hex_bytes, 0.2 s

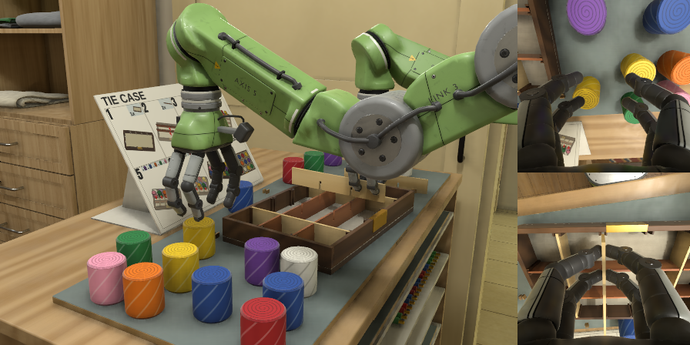R 211 286 920, 0 100 0, -59 0 -81, 0, tips 19 -6 146, 18 7 146, -18 6 146, -18 -7 146. L -84 261 744, 0 100 0, -60 0 -80, 52, tips 18 34 147, 18 -34 147, -18 -34 147, -18 34 147. Base. Camera 386, 0 27 96, 100 0 0

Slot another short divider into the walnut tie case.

7FE7FA81581580A81EFFF80080080080080080080080080080080080080080080080080080096D800800800800800800800800800800800800800800800
